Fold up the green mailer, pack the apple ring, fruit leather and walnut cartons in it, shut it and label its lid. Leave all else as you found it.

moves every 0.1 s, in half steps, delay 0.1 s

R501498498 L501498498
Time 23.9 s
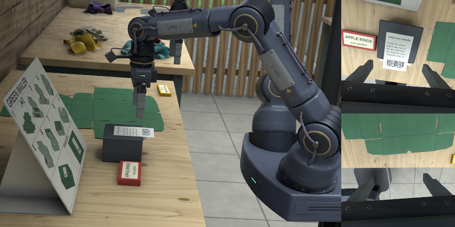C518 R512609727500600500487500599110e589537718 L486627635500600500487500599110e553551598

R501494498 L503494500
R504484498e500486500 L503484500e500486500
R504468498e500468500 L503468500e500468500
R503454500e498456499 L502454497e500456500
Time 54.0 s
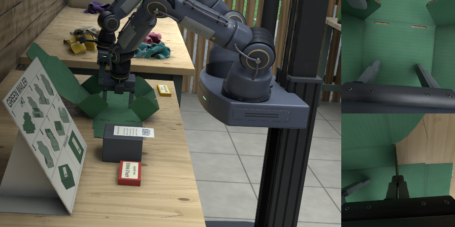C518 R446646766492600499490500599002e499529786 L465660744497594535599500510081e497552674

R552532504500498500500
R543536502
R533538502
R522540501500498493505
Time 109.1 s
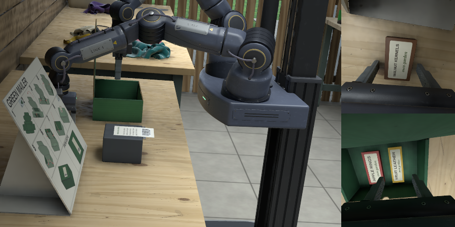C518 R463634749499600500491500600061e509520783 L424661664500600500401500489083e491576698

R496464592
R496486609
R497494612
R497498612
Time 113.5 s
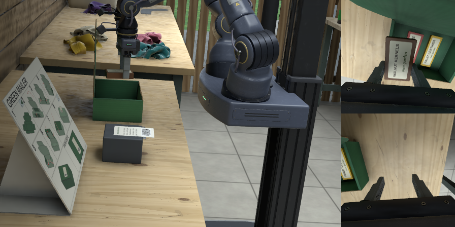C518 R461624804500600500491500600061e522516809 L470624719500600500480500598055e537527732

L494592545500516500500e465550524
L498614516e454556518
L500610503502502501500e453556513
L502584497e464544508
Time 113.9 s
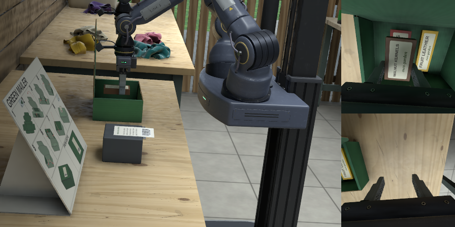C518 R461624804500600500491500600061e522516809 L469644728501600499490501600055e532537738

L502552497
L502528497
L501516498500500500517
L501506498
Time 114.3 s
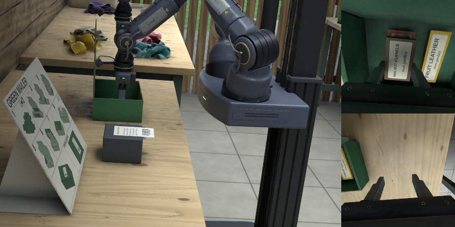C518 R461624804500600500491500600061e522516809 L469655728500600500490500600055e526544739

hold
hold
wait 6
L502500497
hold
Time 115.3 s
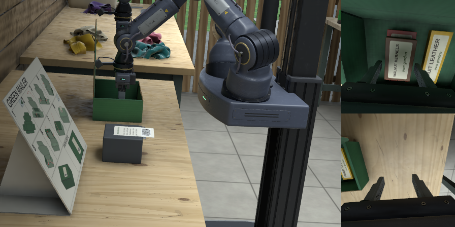C518 R461624804500600500491500600061e522516809 L469656728500600500490500600072e526544739

hold
L501498498
hold
R504498495 L501490498
R504498481 L501448498
R506498465 L501402498e539450491
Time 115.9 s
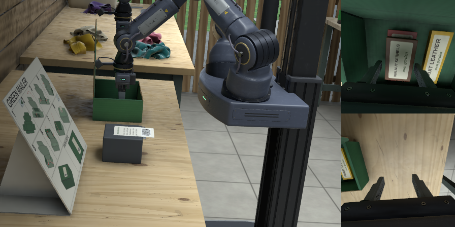C518 R461624804500600500491500600061e522516809 L469656727500600500490500600072e526544739

R508498456 L502378497e548442489
R507498453 L505382486e543446482
R507498453 L508404456e527450470
R506498455 L510430426e513456460
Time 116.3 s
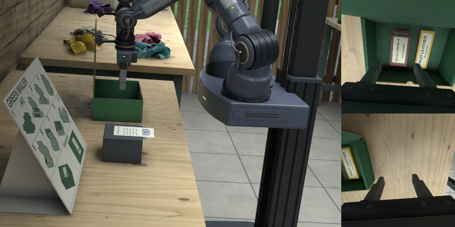C518 R462624796500600500491500600061e521515806 L469633727500600500491500600072e535533736

R506498462 L512464417500498500500e499468462
R505498474 L510488433e491482471
R504498488 L507498460
R504498495
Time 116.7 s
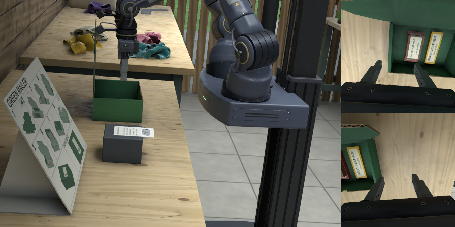C518 R462624788500600500491500600061e521515804 L470624713500600500490500599072e536525729

L501498498
hold
hold
B492496499
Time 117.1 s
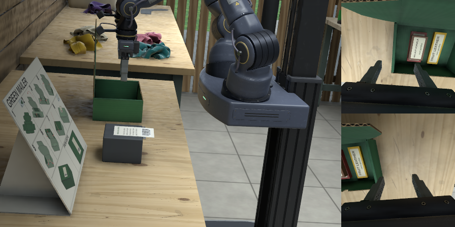C518 R462624787500600500491500600061e521515804 L470624710500600500490500599072e535525728

B478489498
B464482497
B455478496
B451477496
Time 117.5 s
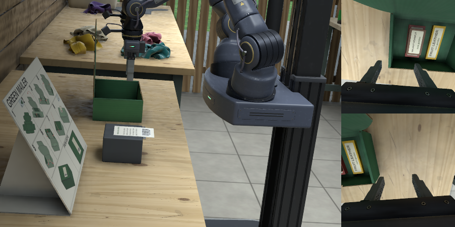C518 R470624793500600500491500600061e529514809 L477624715500600500490500600072e543525733

B455479496
B465483497
B478489498
hold
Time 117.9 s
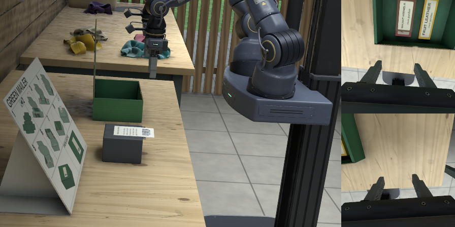C518 R487624804500600500492500600061e546515820 L494624727500600500491500600072e560525744

hold
hold
hold
hold
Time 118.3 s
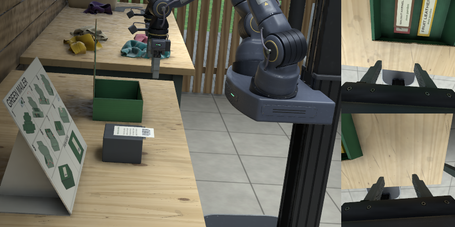C518 R489624806500600500493500600061e548515821 L496624728500600500491500600072e561525746

hold
hold
R502478494501474498497 L506482465507524508495
R503456492504448495500 L510466433514548515490
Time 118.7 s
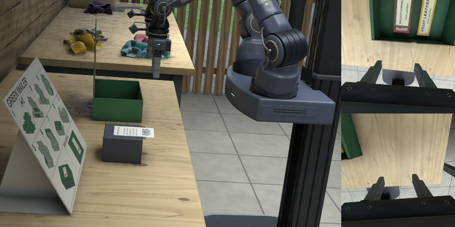C518 R490624806500600500493500600061e548515821 L496624729500600500491500600072e562525746

R504444488505436496500 L513458412517558520500
R503446490505434496494 L512458414516560519485
R500448490505434496500 L512458417516560519500e518456379
R494450488505434494500 L510458420516560519496
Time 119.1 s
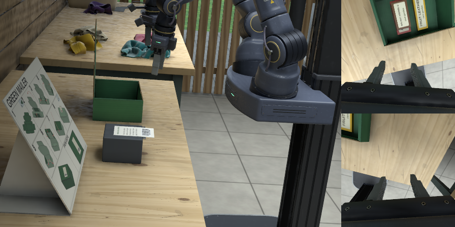C518 R490614804502600503453498588053e552513823 L498616713490599513529490595056e565512723

R483454482505436494500 L500460420516560519500
R468458476505436496497 L484464424516558519500
R445470467505442496500 L456474438515556516500
R425480457504448495500 L427482454515552516500e429536455
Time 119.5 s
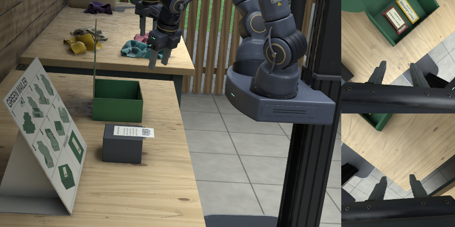C518 R486604801503600508418498557050e551513822 L497608697486594530568487572052e566508699

R409492452502454497500 L405492467512544514500e411552472
R404498451502462497500 L399496478510538513497e409562475
R401500449504464498500 L396498483510536513500e407574471
R404498448503464500500 L398498484510534513500e411584469
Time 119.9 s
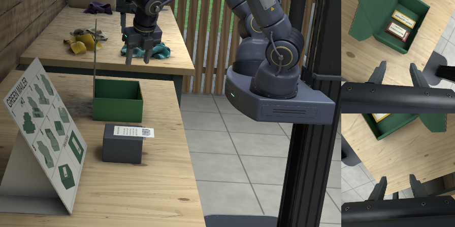C518 R468602792503599511403500525050e535522815 L479606689490590543589489544052e549518692

R407498451503466500500 L399500485510534513500
R415498457501470498500 L408498486509530512500
R427498464500474500500 L424498488507526510500
R440498470502478501500 L436498492506522509500
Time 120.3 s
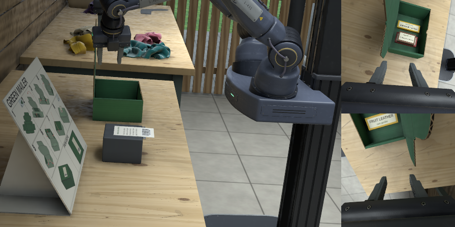C518 R450602783503599513400502504050e520537803 L460606687494586551597493523049e532536685

R463498480502486501500 L459498495505514506500
L484498498
hold
hold
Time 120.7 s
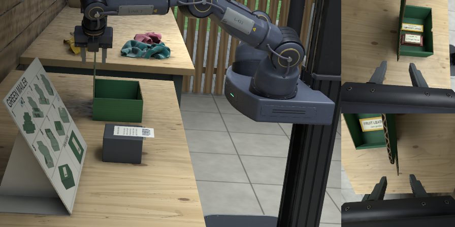C518 R439602777501599514401503490050e513549793 L448606684497584555600497509049e524553679

hold
hold
hold
R505500504 L504498505
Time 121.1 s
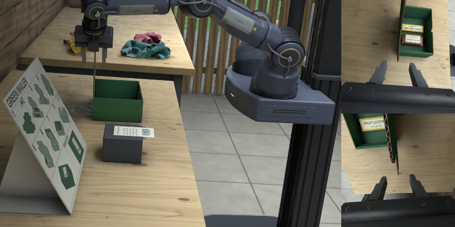C518 R439602778501599514400502491050e513549793 L448606685497584555600497510049e524552679

hold
hold
R503500502500498500500
hold
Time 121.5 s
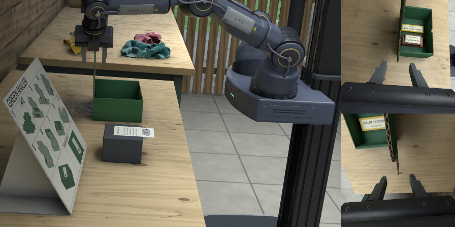C518 R439602778501599514400502491050e514549794 L448606685497584555600498510049e524552680

R504502501500500500496 L504504505499500502497
R504510501499500502500 L504522515
R506524502499500504486 L505538526499500502500
R505538506 L503548530
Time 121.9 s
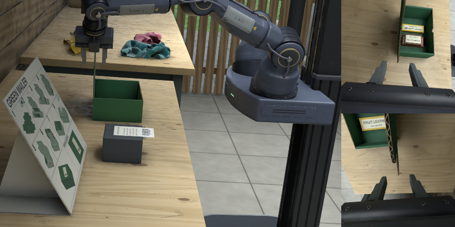C518 R439603778501599514401502490050e514548794 L448608686496584554600498510049e525551681

R504544508500500500484 L501542528499500502479
R502540507 L499536524
R502530504 L501524518500500500492
R503514502 L503512510
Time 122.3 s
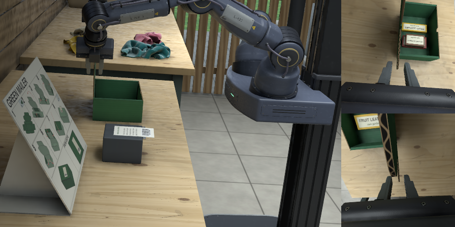C518 R439612779500599514401501490026e514548797 L448617692496584554600499510026e524550684

R503506502
L503500502
R502500501500500500497
R502498501499500502497 L502498501
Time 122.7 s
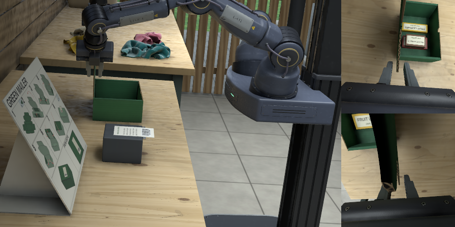C518 R439614779500599514401501490026e514548798 L448619693496584554600499510024e524551684

L502498501499498502476
hold
R504500501500500500477 L502498501502500501500
hold
